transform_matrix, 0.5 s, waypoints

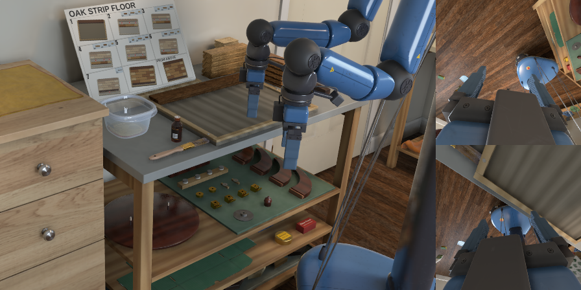R 460 -3 907, 0 0 -100, 0 -100 0, 94. L 381 457 1000, 0 0 -100, 0 -100 0, 94. Base. Camera 502 1690 1626, 3 -89 -45, -100 -6 7
right matrix: 1.000 0.000 0.000 0.460 0.000 -1.000 -0.001 -0.003 0.000 0.001 -1.000 0.907; gripper: 0.094
left matrix: 1.000 0.000 0.001 0.381 0.000 -1.000 0.000 0.457 0.001 0.000 -1.000 1.000; gripper: 0.094
base: 0.000 0.000 0.000

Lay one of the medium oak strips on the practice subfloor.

right matrix: 0.965 -0.262 0.020 0.432 -0.262 -0.964 0.047 -0.186 0.007 -0.051 -0.999 0.927; gripper: 0.074
left matrix: 1.000 0.000 0.001 0.381 0.000 -1.000 0.001 0.457 0.001 -0.001 -1.000 1.000
